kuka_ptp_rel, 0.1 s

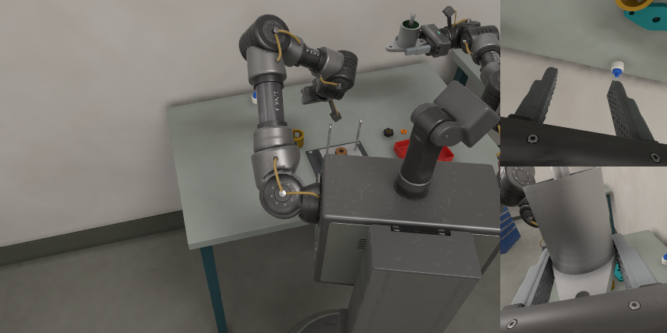R joints 94 9 -92 22 -25 98 -112, 681 -62 356, -35 94 0, 94 35 0, 58. L joints 124 15 -124 116 -73 -16 26, 595 201 198, 61 22 -76, -34 94 0, 54. Torso joints 682. Base. Camera -578 223 1172, 66 11 -74, 12 -99 -4

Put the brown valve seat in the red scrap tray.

R: PTP_REL {A1 0.13, A2 -0.07, A3 0.01, A4 -0.19, A5 0.07, A6 0.12, A7 0.20}
R: GRIP(48.6)
L: PTP_REL {A1 2.93, A2 -3.28, A3 0.96, A4 1.86, A5 0.17, A6 3.24, A7 4.26}
SET_torso({t1 -1.8})
